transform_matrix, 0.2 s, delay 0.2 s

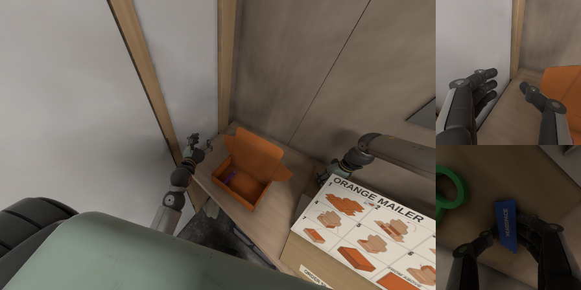R 593 -427 27, 0 0 -100, -32 95 0, 30, tips 0 -26 145, 23 22 147, 0 22 147, -23 22 147. L 558 214 197, 98 1 -19, 0 -100 -6, 39, tips 0 29 145, 23 -28 147, 0 -28 147, -23 -28 147. Base. Camera 128 19 719, 62 17 -77, 26 -97 0
right matrix: -0.948 -0.319 0.005 0.593 -0.319 0.948 0.001 -0.427 -0.005 0.000 -1.000 0.027; gripper: 0.030; thumb: 0.000 -0.026 0.145; index: 0.023 0.022 0.147; middle: 0.000 0.022 0.147; ring: -0.023 0.022 0.147
left matrix: 0.189 0.003 0.982 0.558 -0.056 -0.998 0.014 0.214 0.980 -0.058 -0.188 0.197; gripper: 0.039; thumb: 0.000 0.029 0.145; index: 0.023 -0.028 0.147; middle: 0.000 -0.028 0.147; ring: -0.023 -0.028 0.147
base: 0.000 0.000 0.000

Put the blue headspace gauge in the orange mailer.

right matrix: -0.948 -0.319 0.002 0.592 -0.319 0.948 0.004 -0.427 -0.003 0.003 -1.000 0.025; gripper: 0.014; thumb: 0.000 -0.016 0.143; index: 0.023 0.017 0.146; middle: 0.000 0.016 0.146; ring: -0.023 0.016 0.146
left matrix: 0.188 0.003 0.982 0.558 -0.054 -0.998 0.014 0.214 0.981 -0.056 -0.188 0.197; index: 0.023 -0.028 0.146
